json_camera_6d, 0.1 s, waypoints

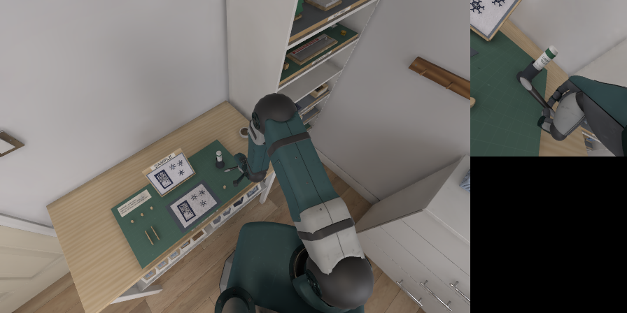R 24 51 1017, 1 38 93, -40 -85 35, 0, tips 20 35 106, 19 53 106, 7 45 62. Base. Camera 971, 0 -50 -86
{"arm": {"position": [0.024, 0.051, 1.017], "rotation": [-0.918, 0.371, -0.140, -0.396, -0.848, 0.351], "gripper": 0.000, "thumb": [0.020, 0.035, 0.106], "index": [0.019, 0.053, 0.106], "middle": [0.007, 0.045, 0.062]}, "base": [0.000, 0.000, 0.000]}

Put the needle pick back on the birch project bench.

{"arm": {"position": [0.066, 0.028, 1.040], "rotation": [-0.900, 0.430, -0.066, -0.423, -0.828, 0.367], "gripper": 0.001, "thumb": [0.022, 0.051, 0.097], "index": [0.023, 0.040, 0.097], "middle": [0.007, 0.045, 0.063]}, "base": [0.000, 0.000, 0.000]}
